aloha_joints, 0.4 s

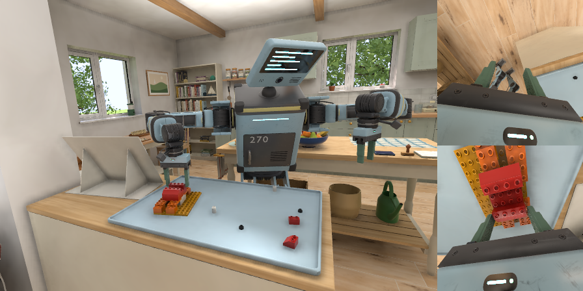R joints 126 78 -102 114 -90 86 -137, 429 -414 76, -1 0 -100, -12 -99 0, 71. L joints 123 69 -84 124 -83 98 -89, 409 320 152, 1 1 -100, 57 -82 0, 60. Torso joints 396. Base. Camera 1280 -174 407, -98 -7 -21, -7 100 -5
[2.144, 1.204, -1.468, 2.166, -1.449, 1.712, -1.561, 0.54, 2.198, 1.356, -1.776, 1.993, -1.566, 1.506, -2.387, 0.64, 0.396, 0.000, 0.000, 0.000]

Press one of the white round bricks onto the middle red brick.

[2.143, 1.204, -1.468, 2.166, -1.449, 1.712, -1.562, 0.54, 2.223, 1.348, -1.746, 1.990, -1.538, 1.554, -2.382, 0.64, 0.396, 0.000, 0.000, 0.000]
